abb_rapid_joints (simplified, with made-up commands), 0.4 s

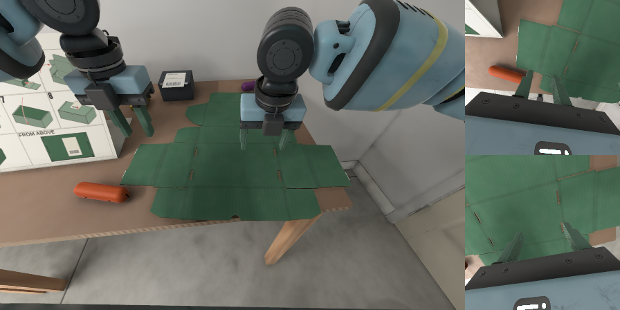R joints 132 24 -87 101 94 -94 78, 501 -67 88, 11 0 -99, 0 -100 0, 80. L joints 139 43 -88 104 106 -99 63, 492 203 136, 0 -1 -100, 1 -100 1, 37. Torso joints 333. Base. Camera 217 1 371, 66 1 -75, 1 -100 0
T_ROB_R: MoveAbsJ [132.1,23.9,-86.7,101.4,94.4,-94.1,77.6], v10, fine, tool0;
T_ROB_R: g_MoveTo 80.0;
T_ROB_L: MoveAbsJ [139.4,43.4,-88.3,104.4,105.8,-99.4,63.2], v10, fine, tool0;
T_ROB_L: g_MoveTo 37.0;
Set_torso [332.6];
Set_base [0.0,0.0,0.0];

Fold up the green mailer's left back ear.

T_ROB_R: MoveAbsJ [128.6,23.6,-90.3,104.1,86.6,-89.2,80.2], v150, fine, tool0;
T_ROB_L: MoveAbsJ [132.5,36.2,-91.6,86.8,98.0,-94.3,51.4], v300, fine, tool0;
T_ROB_L: g_MoveTo 0.0;
Set_base [0.1,-0.1,0.0];
